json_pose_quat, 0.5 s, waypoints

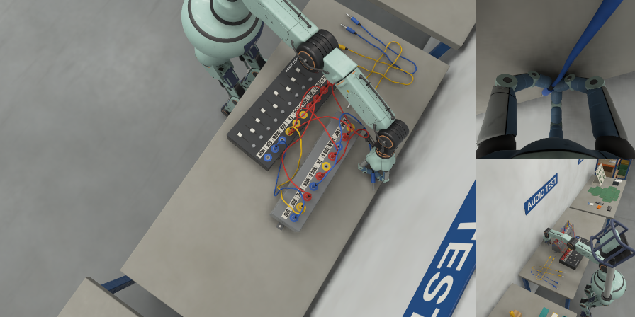R 738 -241 856, 27 -22 -94, 88 44 15, 4, tips 0 -15 132, 3 2 130, -9 7 131. Base. Camera 433 -694 2143, -11 17 -98, 84 54 0
{"arm": {"position": [0.738, -0.241, 0.856], "rotation": [0.174, 0.528, 0.831, -0.021], "gripper": 0.004, "thumb": [0.000, -0.015, 0.132], "index": [0.003, 0.002, 0.130], "middle": [-0.009, 0.007, 0.131]}, "base": [0.000, 0.000, 0.000]}

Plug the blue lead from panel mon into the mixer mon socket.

{"arm": {"position": [0.720, -0.201, 0.855], "rotation": [0.134, 0.596, 0.792, -0.026], "gripper": 0.000, "thumb": [0.000, -0.009, 0.129], "index": [-0.002, -0.001, 0.126], "middle": [-0.003, 0.002, 0.127]}}
